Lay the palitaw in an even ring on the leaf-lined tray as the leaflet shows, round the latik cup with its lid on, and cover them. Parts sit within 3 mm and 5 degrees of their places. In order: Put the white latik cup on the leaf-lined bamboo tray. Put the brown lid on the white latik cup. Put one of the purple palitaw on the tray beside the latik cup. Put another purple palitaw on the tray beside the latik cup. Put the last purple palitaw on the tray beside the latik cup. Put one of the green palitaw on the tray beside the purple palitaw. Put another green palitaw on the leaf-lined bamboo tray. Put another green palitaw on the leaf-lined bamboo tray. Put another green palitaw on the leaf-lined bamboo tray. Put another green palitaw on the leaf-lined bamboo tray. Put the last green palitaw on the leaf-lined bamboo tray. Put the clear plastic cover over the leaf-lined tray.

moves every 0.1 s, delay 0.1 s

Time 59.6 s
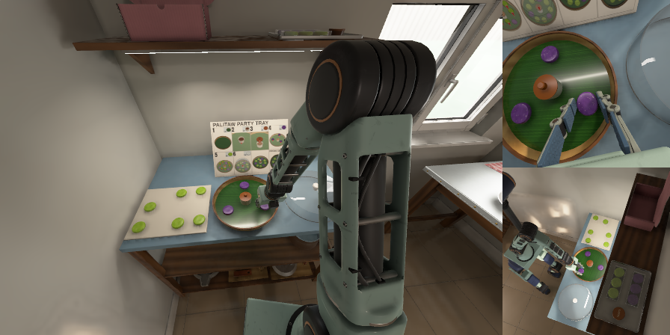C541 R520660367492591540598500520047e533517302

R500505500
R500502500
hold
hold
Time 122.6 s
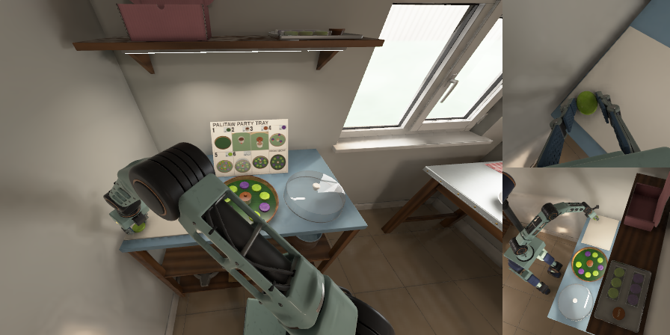C541 R386661343464591520548500588048e475547296

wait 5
R500493500
R501485500
R509476501500501500500
R520472502500502500500
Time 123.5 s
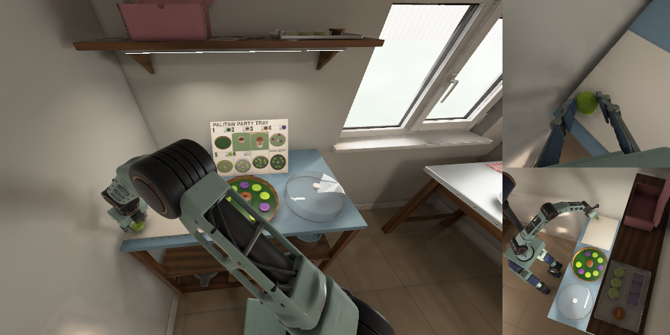C541 R388655343464591520549500587048e478542295

R536477504500504500500
R548487505500505499500
R554495506500505499500
R555499506500505500500
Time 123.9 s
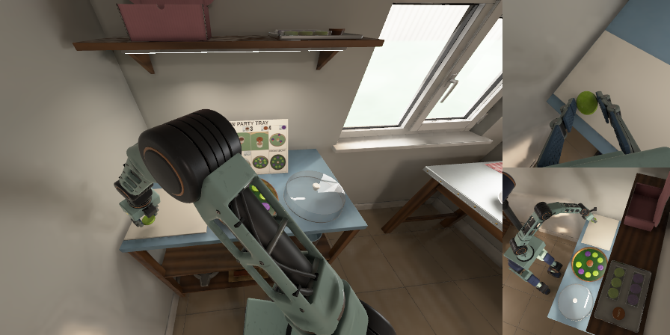C541 R407648345466591523555500584048e489529292

R554501506499505500500
R554501506499505499500
R554500506500505499500
R554500506500505499500
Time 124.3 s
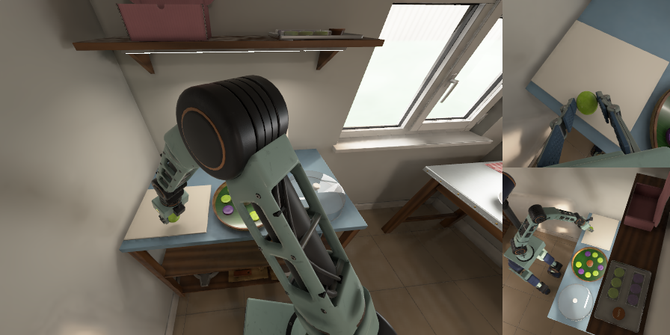C541 R431649347467591525561500579048e502521292

R555500506500505499500
R555500507500505499500
R554500506500505499500
R554501506499505499500
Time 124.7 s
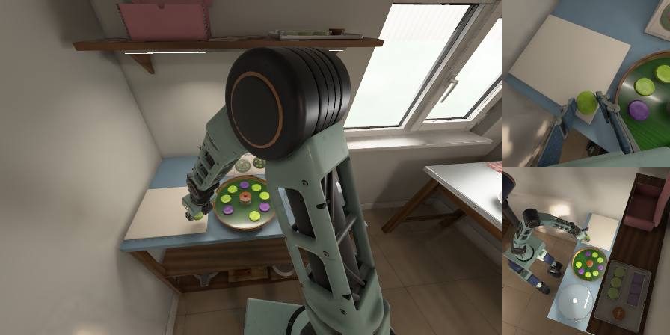C541 R455648350469591528567500575048e515515292

R555501506499505499500
R556501506500505499500
R552501506500505500500
R549504505500505500500
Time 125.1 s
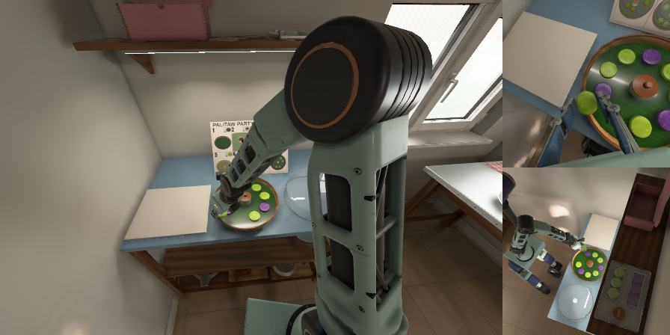C541 R479649352471591530572500569048e530512293

R540509505500504500500
R528514503499503499500
R515515502
R505513501
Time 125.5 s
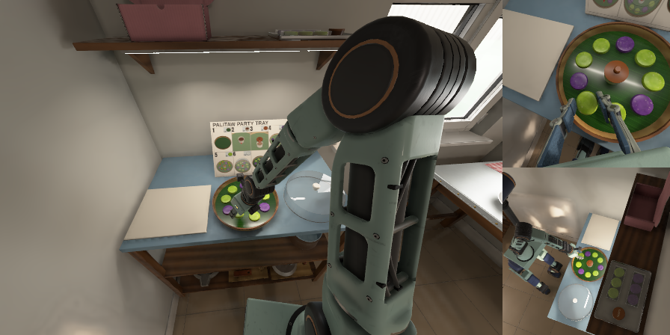C541 R491654353473591530575500566048e537514297

R501507500
R500502500
hold
hold
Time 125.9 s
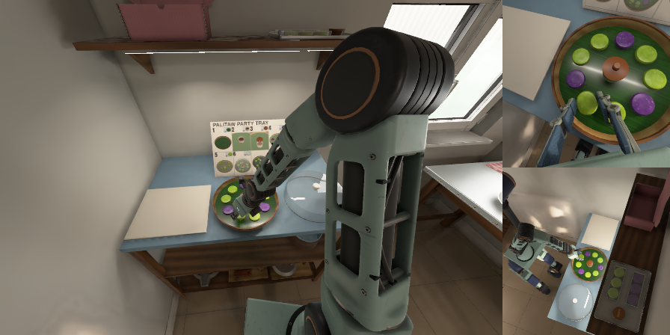C541 R492656353473592530575500566048e536515298

hold
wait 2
R500504500
R500509500
R500511500
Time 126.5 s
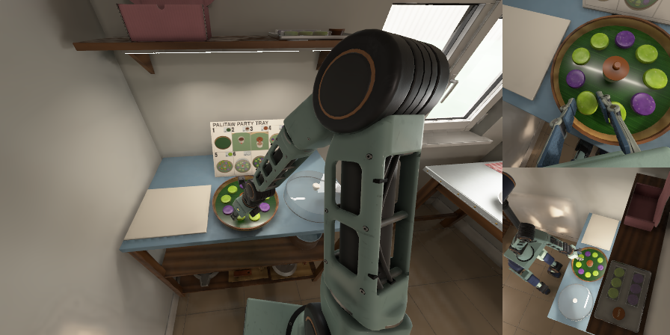C541 R492658353473592530575500566048e535516300

R500511500
R500509500
R500505501
R500502500
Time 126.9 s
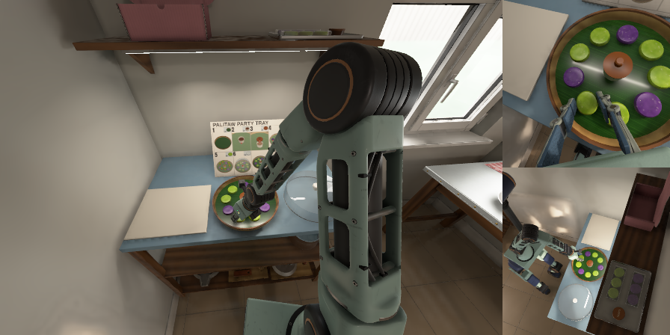C541 R492662354473592530575500566048e534518303

hold
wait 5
R500500500501500500513
hold
hold
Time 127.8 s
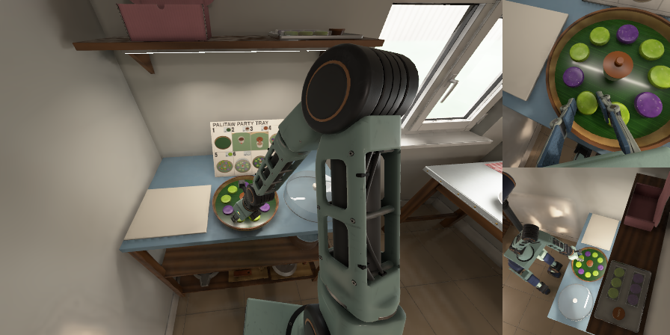C541 R492662354473591531575500566052e533518303

hold
hold
hold
R500494500
R500485500499501500500
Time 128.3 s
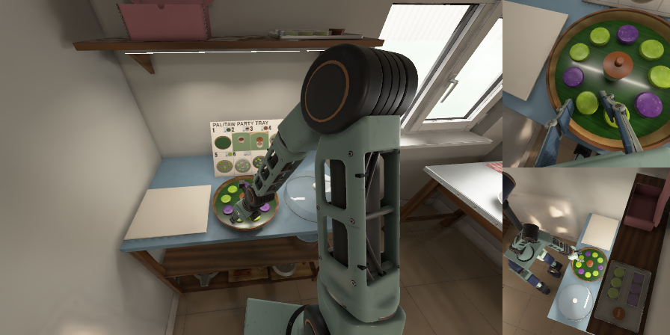C541 R492661353473591531575500566061e534517302

R500473499499504500500
R501462500500507500495
R506455502500510500500
R514454505500513500500
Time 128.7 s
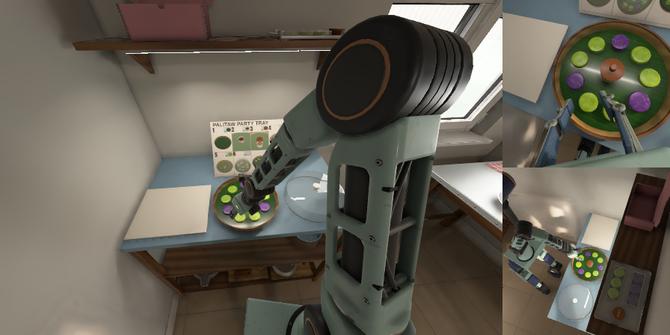C541 R492648354476591533580500560058e535509287

R529464511500515500500
R542477515499515500500
R550490519499515500500
R552497519500515500500
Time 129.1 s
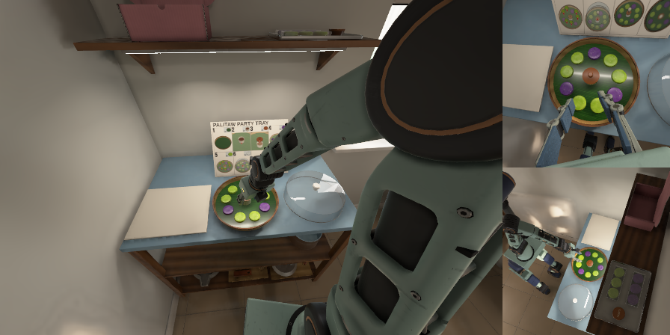C541 R506634359483592537591500541056e538506276

R552500518500515500500
R553500518500516500500
R554501519500516499500
R554501519500516499500
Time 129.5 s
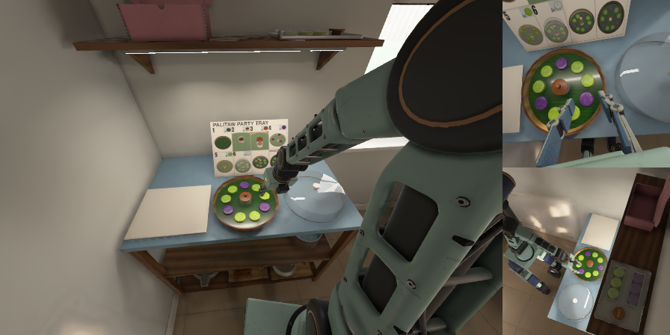C541 R529634367492592539598501519056e542506279

R553500519500515499500
R552500518500515500500
R552499518500515500500
R553500518500515499500
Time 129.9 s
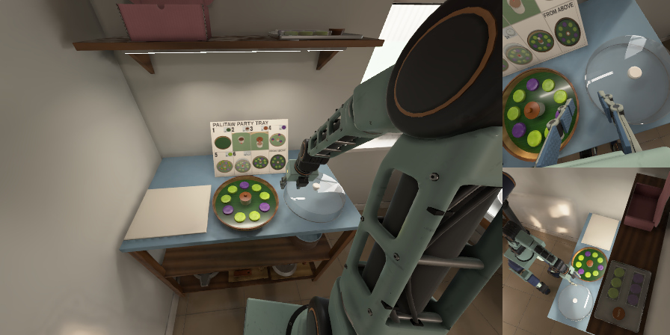C541 R553634375501592539600501495056e546509285

R550500517500515499500
R546501516500514499500
R541503514500512499500
R531505511500509499500
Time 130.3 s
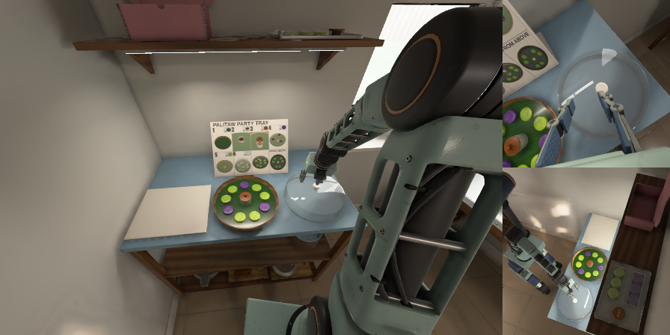C541 R574634382510592538597500474056e550512293

R519507507500505499500
R509508503501502500500
R503505501
hold
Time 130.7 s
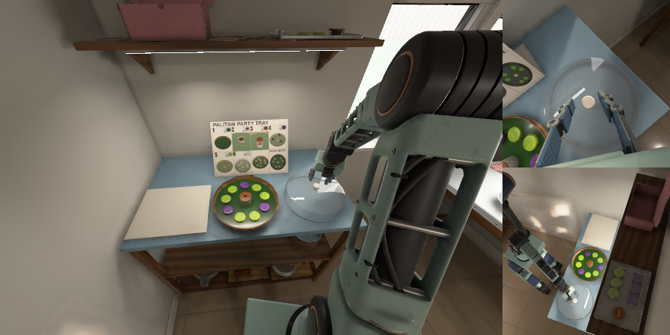C541 R581637384512592537595501468056e552514296

R499500500
hold
hold
hold
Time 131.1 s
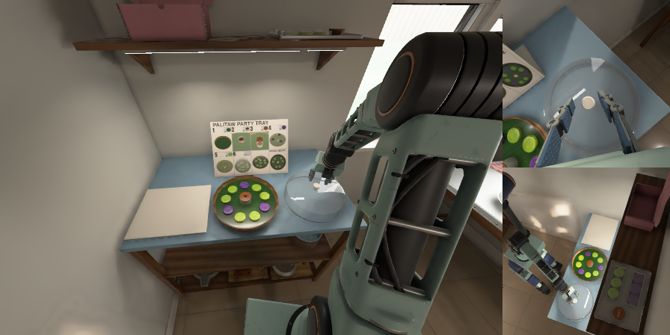C541 R581637385512592537595500468056e552514296

hold
R500505499
R499511498
R499516498
R500518499
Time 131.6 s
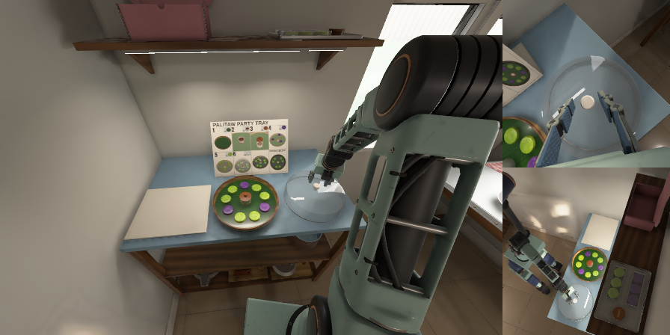C541 R581642384512592537595500468056e552515298

R500514500
R500509500
hold
R500501500
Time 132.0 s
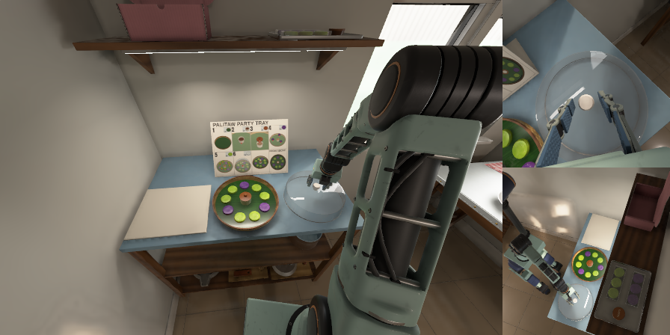C541 R581646384512592537595500468056e553517301

R500500500500500500471
hold
hold
hold
